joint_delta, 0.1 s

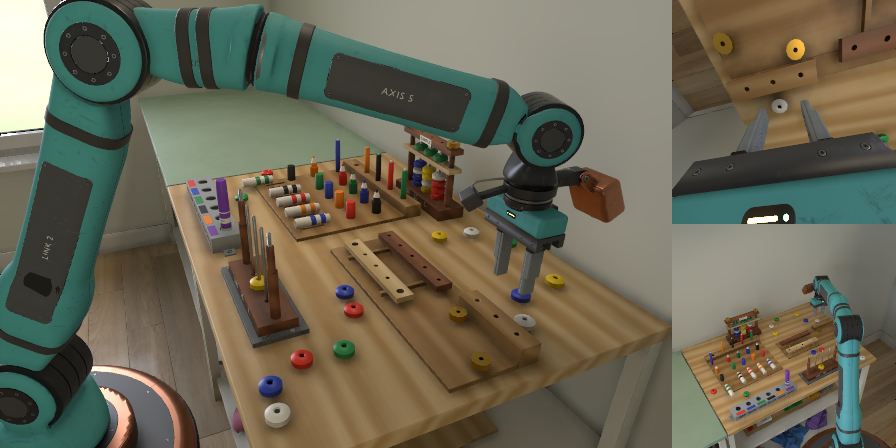R joints 36 20 86 0 75 -24, 700 -462 852, 0 1 -100, 21 98 0, 46. Base. Camera 134 -838 1258, 49 74 -45, 83 -56 -1

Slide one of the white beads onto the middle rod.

R503531489499477498500 B500500500
